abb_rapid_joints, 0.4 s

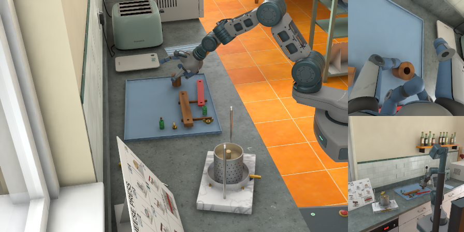R joints 34 -9 29 101 2 9 91, 717 -345 972, 59 -31 -74, -46 -89 0, 37, tips 0 -31 157, 93 0 157, 0 25 159, 23 0 98. Torso joints 596. Base. Camera 664 1515 1927, 4 -85 -53, -100 -1 -6
MoveAbsJ [33.7,-8.6,28.7,100.7,1.6,8.5,91.3], vmax, fine, tool0;
g_MoveTo 36.5;
Set_thumb [0.0,-30.6,157.2];
Set_index [93.4,0.0,157.2];
Set_middle [0.0,24.9,158.6];
Set_ring [23.4,0.0,98.0];
Set_torso [595.9];
Set_base [0.0,0.0,0.0];

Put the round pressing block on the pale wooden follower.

MoveAbsJ [30.8,-10.2,14.4,105.7,1.9,17.6,91.3], vmax, fine, tool0;
g_MoveTo 21.6;
Set_thumb [0.0,-21.2,153.7];
Set_index [93.5,0.0,157.2];
Set_middle [0.0,10.5,152.6];
Set_ring [23.3,0.0,98.4];
